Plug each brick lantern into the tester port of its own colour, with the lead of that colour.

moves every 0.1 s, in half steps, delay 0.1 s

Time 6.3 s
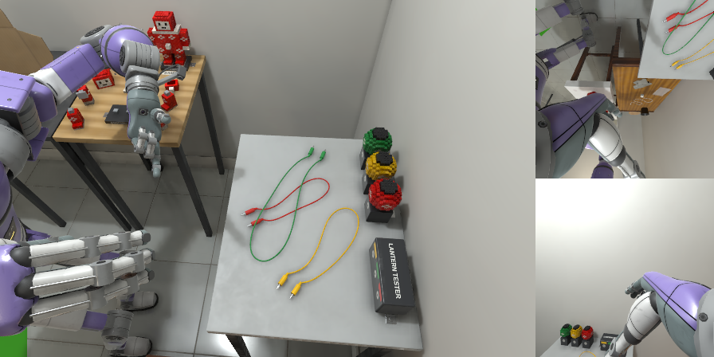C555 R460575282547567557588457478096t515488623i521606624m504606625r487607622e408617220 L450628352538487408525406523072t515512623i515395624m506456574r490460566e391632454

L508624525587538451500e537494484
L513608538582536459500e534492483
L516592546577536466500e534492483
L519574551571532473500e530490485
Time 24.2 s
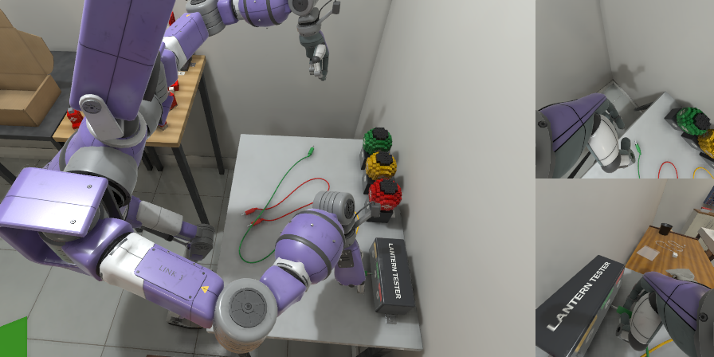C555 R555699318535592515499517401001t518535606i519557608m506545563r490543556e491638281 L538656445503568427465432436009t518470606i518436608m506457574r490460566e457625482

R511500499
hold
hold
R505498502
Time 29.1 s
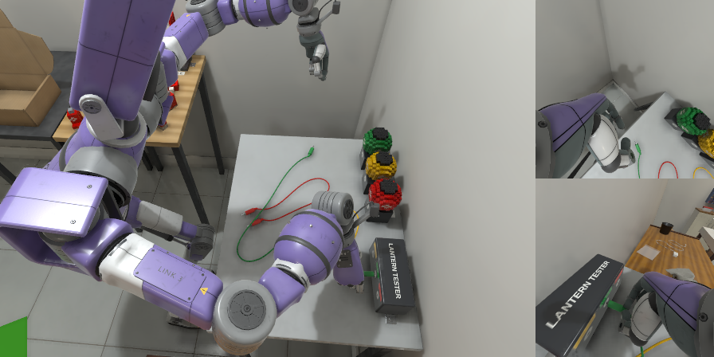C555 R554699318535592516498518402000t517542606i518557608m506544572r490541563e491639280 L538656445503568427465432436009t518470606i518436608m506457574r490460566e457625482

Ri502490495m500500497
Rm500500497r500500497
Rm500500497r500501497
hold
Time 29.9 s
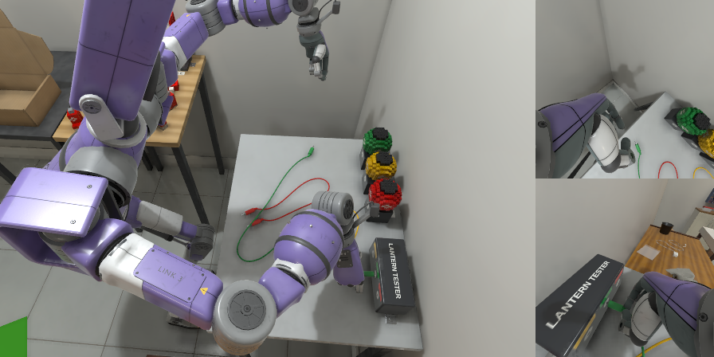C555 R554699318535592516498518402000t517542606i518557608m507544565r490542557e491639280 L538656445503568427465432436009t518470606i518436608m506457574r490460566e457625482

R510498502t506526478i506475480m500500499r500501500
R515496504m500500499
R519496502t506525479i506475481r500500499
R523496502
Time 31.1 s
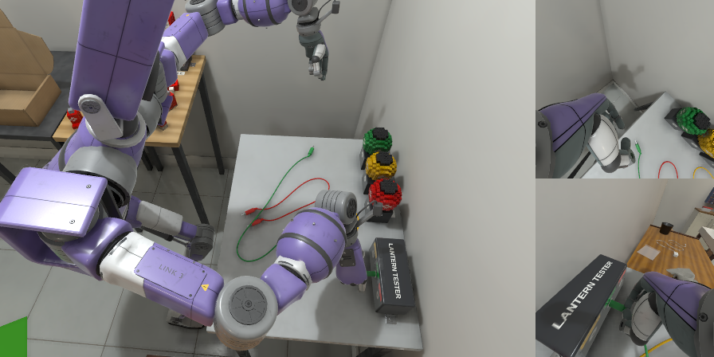C555 R556699319535592516498518402000t517544605i518558607m507545563r490543556e491639281 L538656445503568427465432436009t518470606i518436608m506457574r490460566e457625482

hold
R498500501
hold
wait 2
R497496499
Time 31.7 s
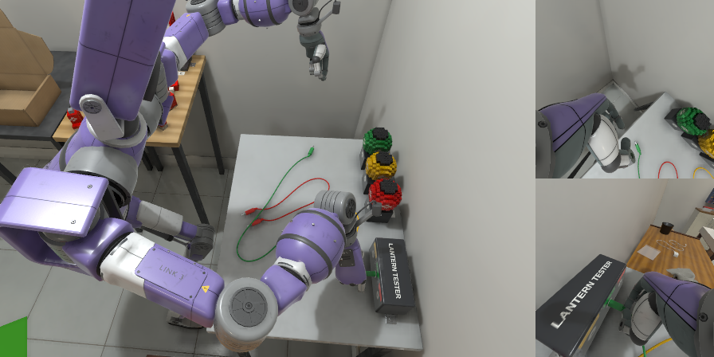C555 R555699319535592516498518402000t517544606i518557607m507545563r490543556e491639281 L539656445503568427465432436009t518470606i518436608m506457574r490460566e457625482

R497492499t503517486i504481487m500499502r500500502
R493484499t501501497i501495496m500499507r500498506
R486472498t500488502i499506500r500499507
R479458497t499486502i499507500m500500506
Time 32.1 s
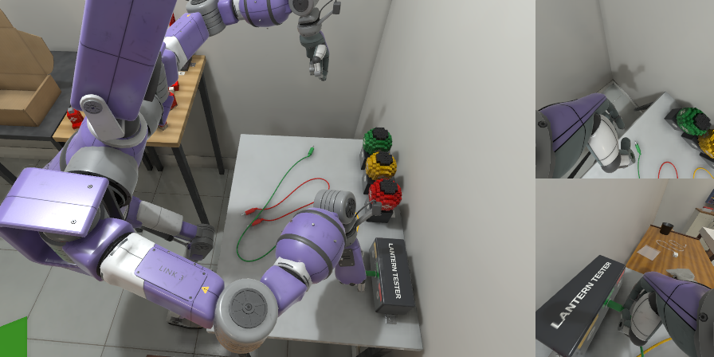C555 R554697319534592516498518402000t519540606i519557607m507544569r490541561e491638279 L539657445503568427465432436009t518470606i518436608m506457574r490460566e457626482

R471446501t499486502i499508501m500501504r500499505 L497500499500496500500
R465442502t500495499i500503500m500500502 L496508493506486504500
R460432500m500500502e493444477 L495516482514474506500
R453428495508494503500m500499502e480422461 L492524471521458507500e514492497
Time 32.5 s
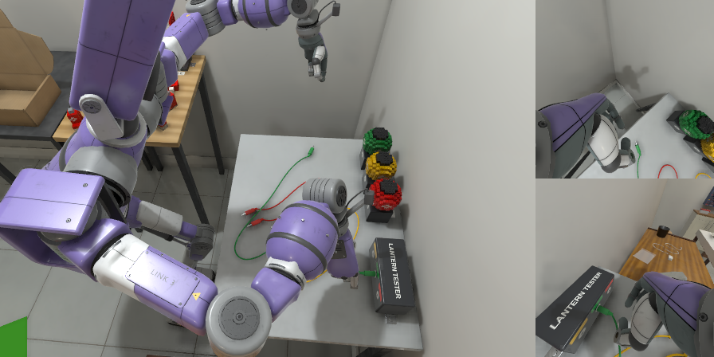C555 R547684319535592517499518402010t518529607i518564607m507544573r490540566e489629275 L538658443508572431473435429009t518470606i518436608m506457574r490460566e457626482

R449426483520488504500e459434436 L488530463527446509500e529496487
R450428463537480506500 L488532459530440512500e549504477
R453432447549472509500 L490536458531438513500
R455434442555468506500 L492536457531436513500
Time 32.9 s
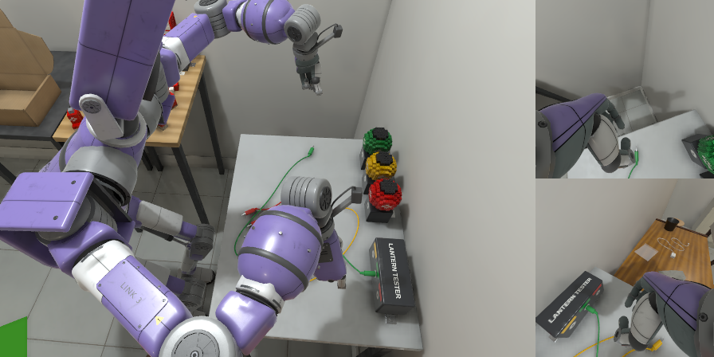C555 R535667313527586544511542410009t518529606i518564607m507543574r490540566e474620255 L536666436527586457514452413009t518470606i518436608m506457574r490460566e467626477

R460442448550470506500 L492536457530436512500e579496447
R469454462540476504500 L491540455531436513500e582480436
R482470473526486503500 L494536456531436513500e581474425
R493486486513494503500 L495536460531436513500e578478416
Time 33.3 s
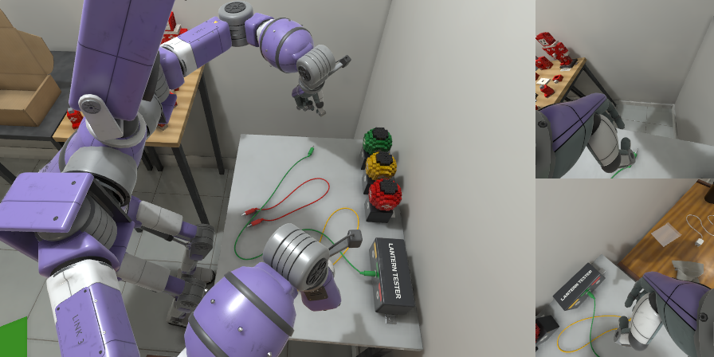C555 R528657305515569570524567429009t518529606i518564607m507543574r490540566e457621243 L535675428531595493558476422009t518470606i518436608m506457574r490460566e485623463

L494540458531438513500e571484410
R500500500 L496546462530442512500e559494412
L498552465527448509500e549502415
L497560477516466505500e533504436
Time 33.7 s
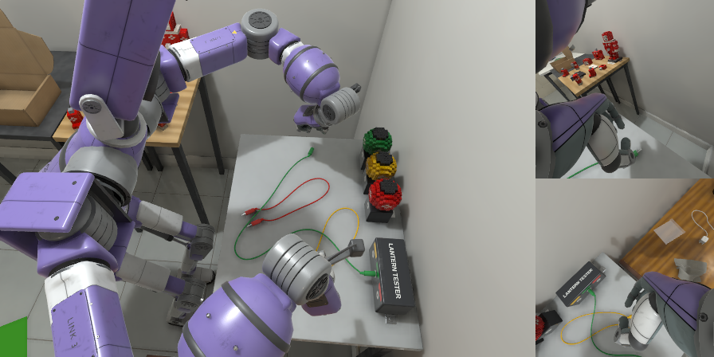C555 R528656305514568572524568431009t518529606i518564607m507543574r490540566e456621243 L533685421518595527588497452009t518470606i518436608m506457574r490460566e498621443

L499558489508484503500e520502456
L500550496503494501500e511500472
L499538498e504506489
L500522500e501508497
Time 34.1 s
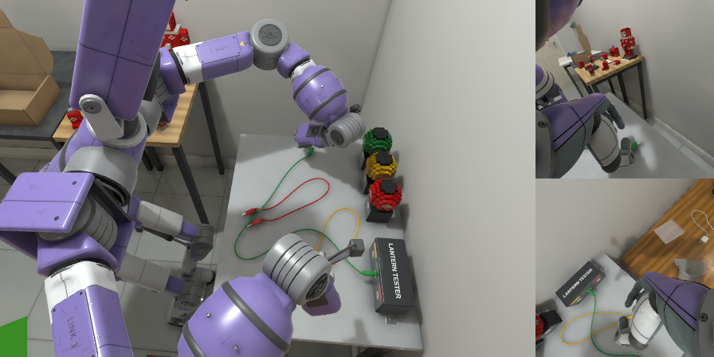C555 R528656305514568572524568431009t518529606i518564607m507543574r490540566e456621243 L533696419514594532591500459009t518470606i518436608m506457574r490460566e501622436

Le500502500
L500500500
hold
L500502500
L498514501500498500500
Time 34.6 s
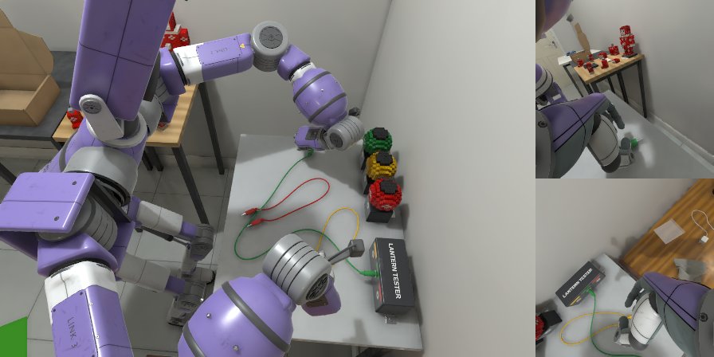C555 R528656305514568572524568431009t518529606i518564607m507543574r490540566e456621243 L533697419514594531591500459009t518470606i518436608m506457574r490460566e502623436

L498528501
L498534501
L498534501
L500530500
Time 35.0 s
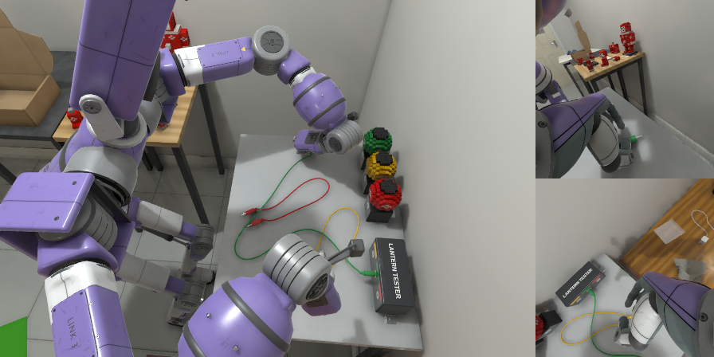C555 R528656305514568572524568431009t518529606i518564607m507543574r490540566e456621243 L533703419514594532591500460009t518470606i518436608m506457574r490460566e502627435

L500524500
L500518500
L500516500
hold
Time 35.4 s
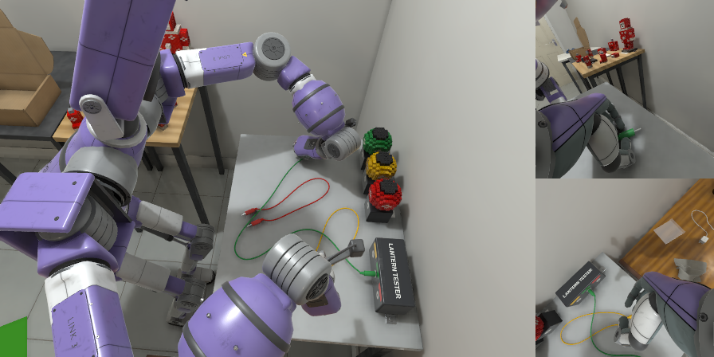C555 R528656305514568572524568431009t518529606i518564607m507543574r490540566e456621243 L533707419514594532591500460009t518470606i518436608m506457574r490460566e502629434

hold
hold
Lt500495501i501505501
hold
hold
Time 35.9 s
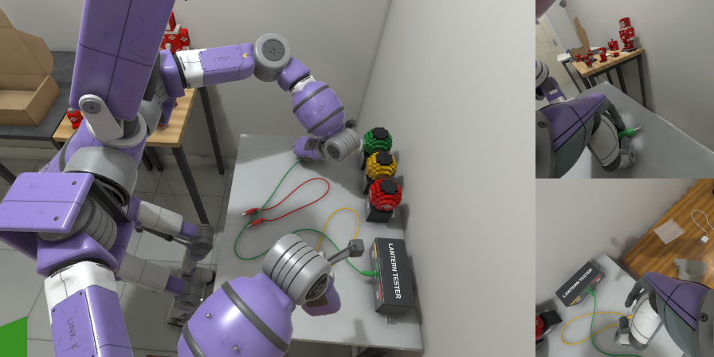C555 R527656305514568572524568431009t518529606i518564607m507543574r490540566e456621243 L533708419514594532591500459004t518467606i518439608m506457574r490460566e502629434

Li500505500
Li500505500
Lt499501500i499501500
Lt500498498i501503498m500500499r500500499
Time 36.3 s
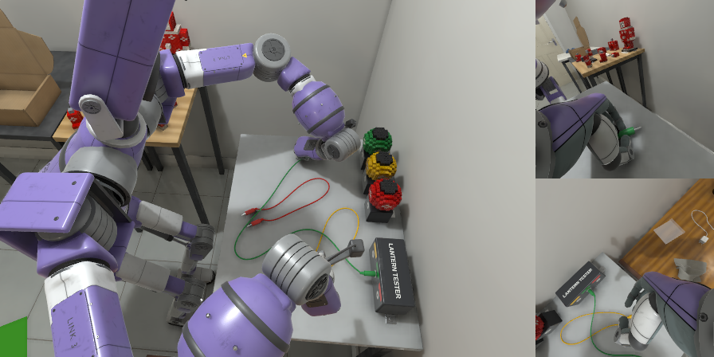C555 R527656305514568572524568431009t518529606i518564607m507543574r490540566e456621243 L533708419514594532591500459002t518466607i518442608m506457574r490460566e502629434

Lt500494496i501506496m500500497r500500497
Lt501491495i502509495
Lm500500497r500500497
Lt501491496i502509496m500500497r500500497
